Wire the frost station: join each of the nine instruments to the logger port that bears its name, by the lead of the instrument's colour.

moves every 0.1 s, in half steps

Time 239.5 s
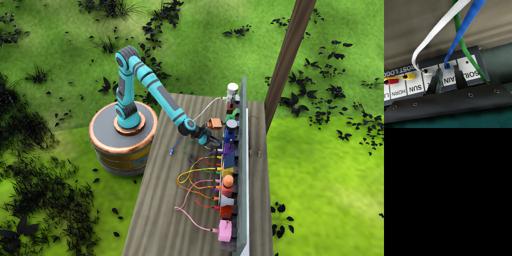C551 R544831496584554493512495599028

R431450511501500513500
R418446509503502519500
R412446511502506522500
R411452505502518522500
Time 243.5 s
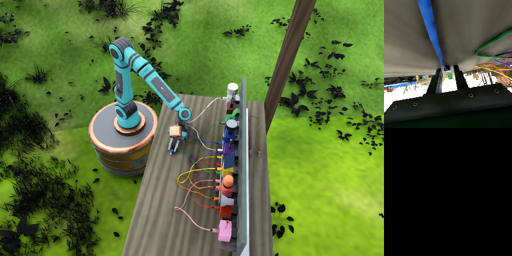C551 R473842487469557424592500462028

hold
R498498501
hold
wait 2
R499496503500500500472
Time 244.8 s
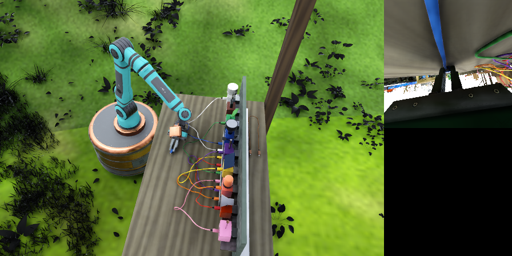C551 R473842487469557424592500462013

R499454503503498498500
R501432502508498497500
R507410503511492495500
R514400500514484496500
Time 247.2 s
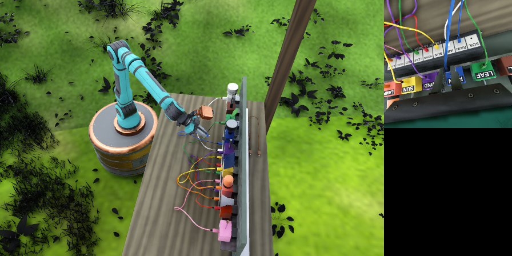C551 R525800485575564486518500598013

R587506495499488479500
R573504496499496484500
R551500498
R531498500
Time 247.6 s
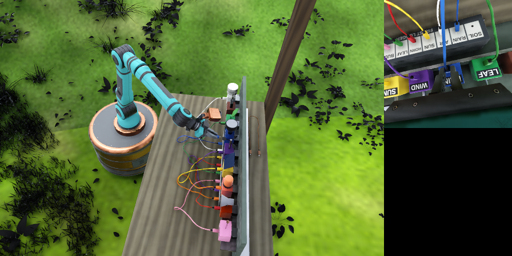C551 R539801484582556490512499599013

R513496499499500498500
hold
hold
hold
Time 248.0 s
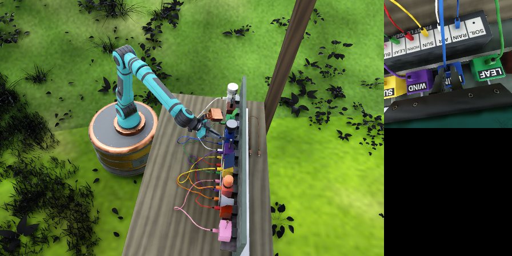C551 R541801483582556490512500599013

hold
R502496503
R507496503
R511496502
R511498502
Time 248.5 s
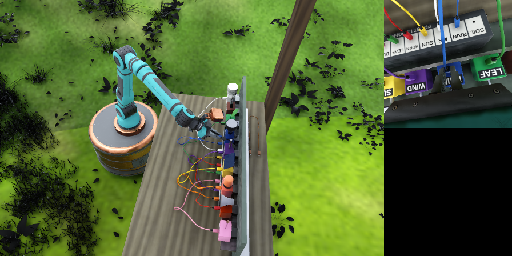C551 R542801483582556490512500599013

R511498502
R511496502
R510496501
R510496501
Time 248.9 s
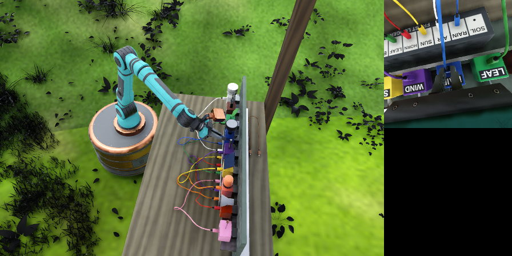C551 R544801483582556490512500599013

R513496501
R514496500
R516496499
R519496500
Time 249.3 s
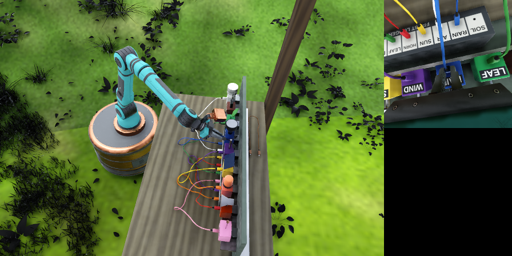C551 R545801483582557490512500599013

R521496499
R519496500
R499496503500500500500
R499498503499500498500
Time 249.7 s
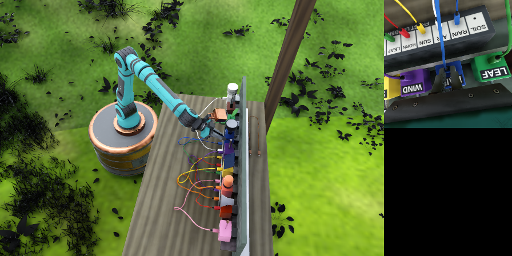C551 R545801483581557490512500599013

hold
hold
hold
hold
R499496503
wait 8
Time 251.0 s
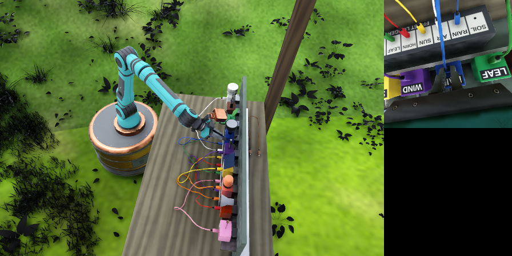C551 R545801483582557490512500599013

R497496502500500500511
hold
hold
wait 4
R495492503499500498500
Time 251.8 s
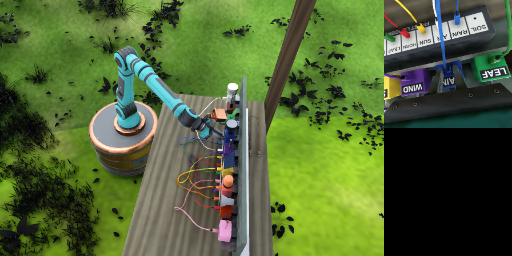C551 R545801483582557490512500599024

R489486505
R474478507500500500500
R456472509500500504500
R434468511502500511500
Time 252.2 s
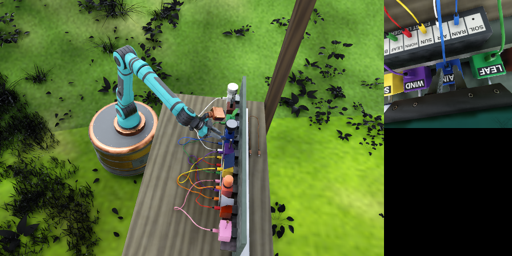C551 R541799484582557490512500599024

R419468518502500515500
R414472533502500518500
R424476556501500516500
R449478587501500513500
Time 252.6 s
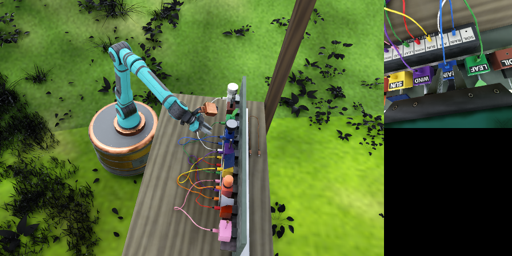C551 R528794488576564491512500599024

R474478612501500509500
R495478634
R506476643
R509476648
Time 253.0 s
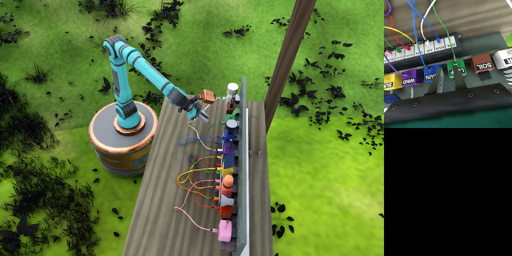C551 R525791510573567491513500599024

R510476650
R510476650
R512476649
R512476649
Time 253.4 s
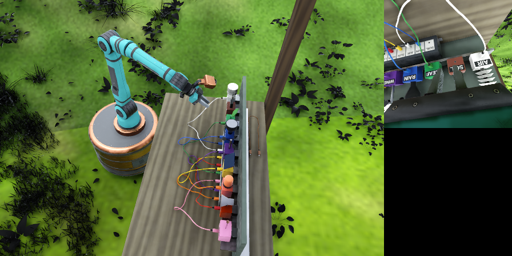C551 R528787536573567490513500599024

R514478648500500500500
R518480647
R528486644500502500500
R542494640502506499500
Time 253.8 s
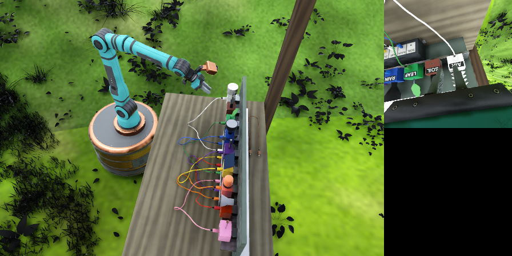C551 R531784561573567490514501599024

R553502635502508499500
R562506634501508497500
R567510631501508497500
R569510631501510497500
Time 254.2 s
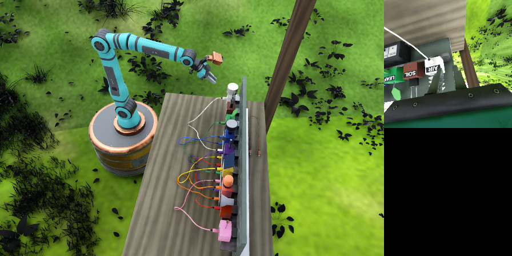C551 R542785584573567486519500598024

R573512626501512497500
R579514613501516497500
R590516592501520497500
R605522561501526497500
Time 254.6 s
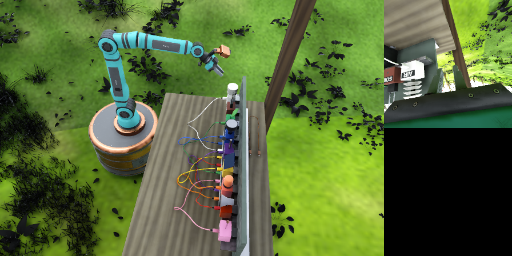C551 R556788605572566479528500596024

R620526532501534497500
R632528506500540496500
R638528493498544497500
R638528483498546497500
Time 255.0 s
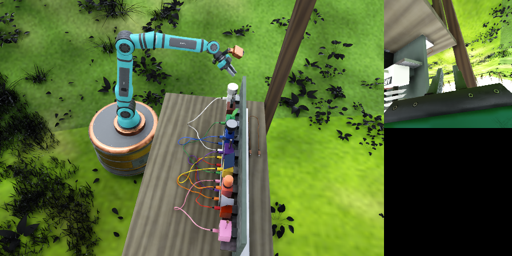C551 R578793608566565463549500587024

R633532474498548497500
R619534460497550495500
R603538442495554496500
R583542421495560496500
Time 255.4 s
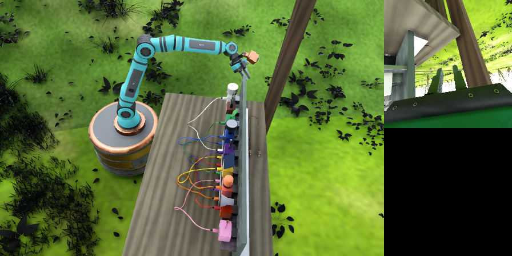C551 R600799602553563444572500569024

R568546407495564496500
R559548396495566496500
R551548394493562497500
R543550397494556499500
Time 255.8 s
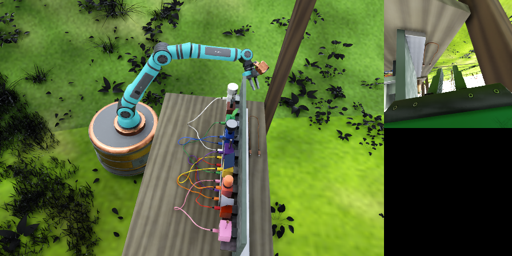C551 R612808585529561426593500537024

R530554402494546499500
R515554408496534500500
R503556415496522500500
R495558418497514499500
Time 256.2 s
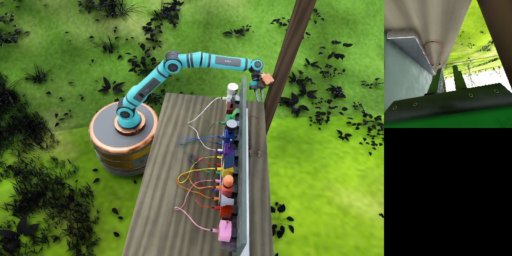C551 R617818569511559420599500514024

R492556424497508499500
R491554430497506499500
R491546442498504501500
R494532457500504500500
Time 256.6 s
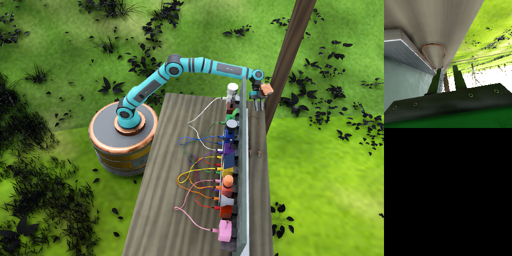C551 R615828557508558419600500509024

R495520470
hold
hold
hold
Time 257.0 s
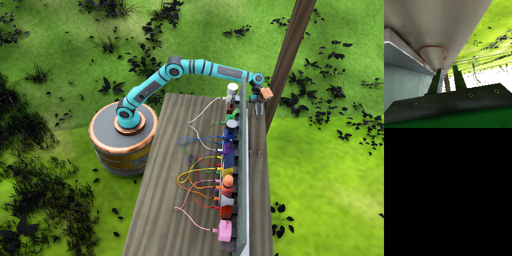C551 R615831553507558419600500508024

hold
hold
hold
R498498497
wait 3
R497502499
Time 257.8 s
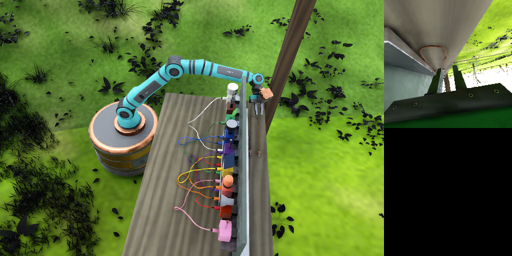C551 R615831553507558419600500508024

R496512498502502499500
R498526497
R498538494504504500500
R498542494
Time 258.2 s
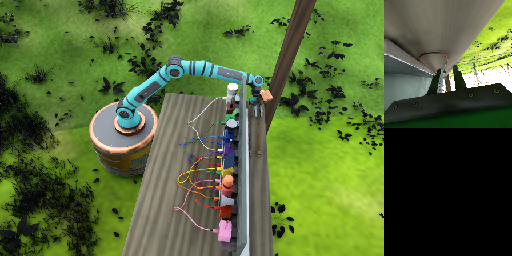C551 R615836552506559420600500507024

R498540497
R498530497
R497520499
hold
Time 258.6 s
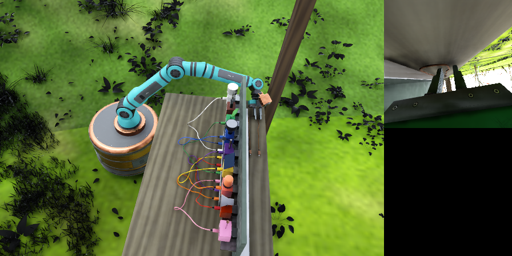C551 R615842552505560420600500507024

hold
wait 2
R499500498
R499502498
R499504498
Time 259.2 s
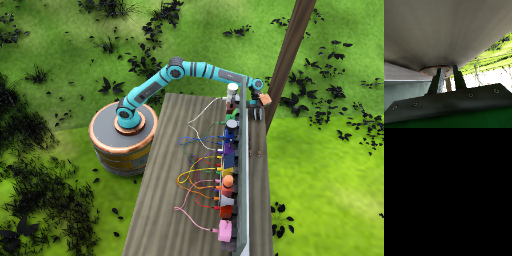C551 R615842552505560420600500507024

hold
R497504499
R497498499
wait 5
R500498500502500499476
hold
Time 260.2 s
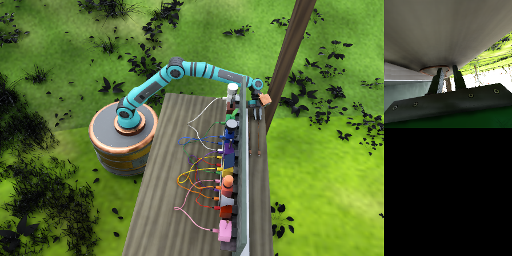C551 R615842552505560420600500507014

hold
R497498499
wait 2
R497490499
R498480501
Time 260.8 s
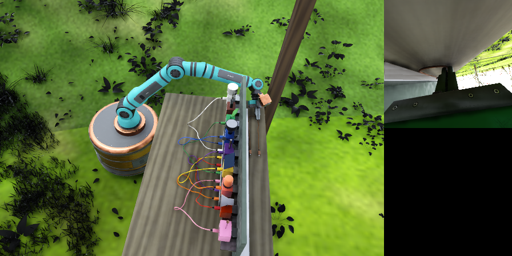C551 R615842552506560420600500507002

R498460504
R496442505
R497426507
R495414508
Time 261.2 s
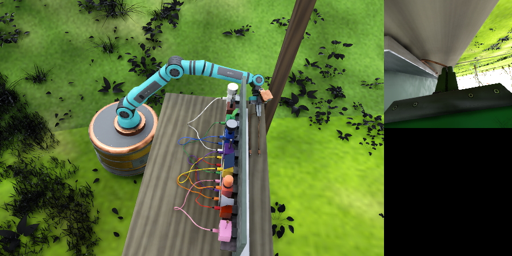C551 R615832553506560420600500507002

R496408509
R496404509
R496400512500498500500
R496396517500496500500
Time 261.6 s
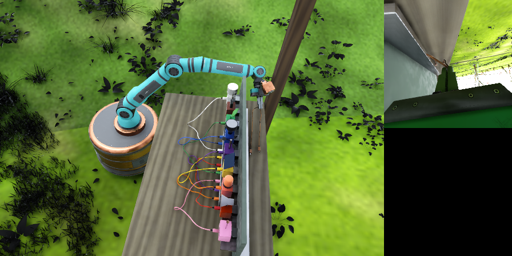C551 R615816555506560421600500507002

R495388522500492500500
R494384525500490500500
R494382528501488502500
R494380528501488502500
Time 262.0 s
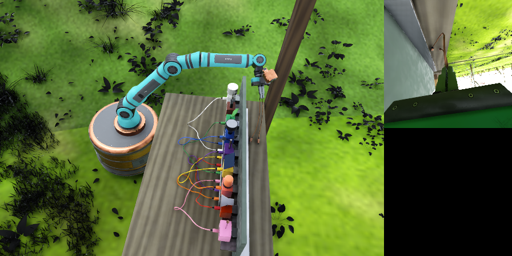C551 R614796560510561421599500513002

R493378530500486500500
R493378530502486499500
R492380536502480499500
R491384541503472501500
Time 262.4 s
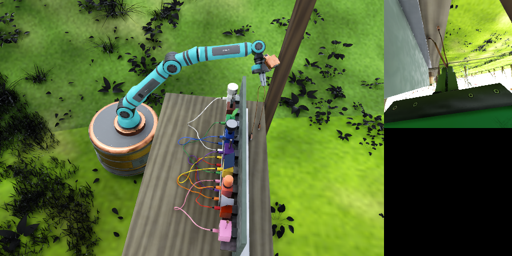C551 R614775565518562423597500523002

R490390551502464499500
R487390558503456501500
R488394562503452501500
R486396564503448501500
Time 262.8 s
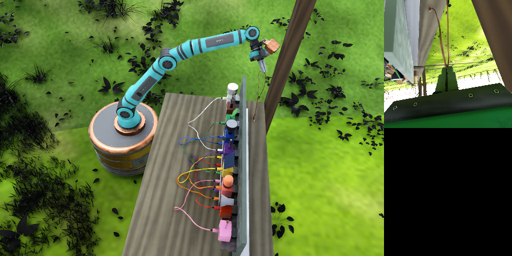C551 R612757576536563431588501547002

R479406563504446500500
R469418563504444500500
R449436558504440502500
R434454556504438502500
